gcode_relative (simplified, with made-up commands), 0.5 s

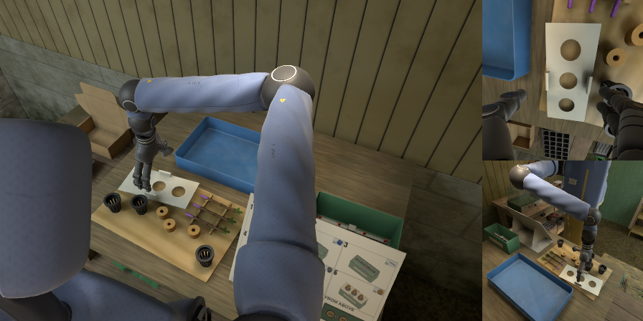R 734 232 113, 13 9 -99, -98 17 -12, 131, tips 0 -78 177, 15 76 179, -15 76 179. Base. Camera -39 -230 1068, 67 13 -74, 18 -98 -1

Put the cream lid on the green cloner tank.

G91 G1 X-0.1 Y1.7 Z-1.3 A0.2 B0.4 C-0.4 S132.1
